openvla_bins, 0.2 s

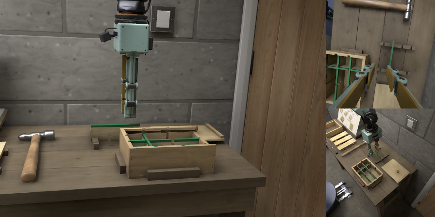R -100 -2 1080, -5 97 24, -25 -24 94, 39. Camera 389, 6 -97 -25

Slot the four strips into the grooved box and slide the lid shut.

108 132 150 128 128 128 56
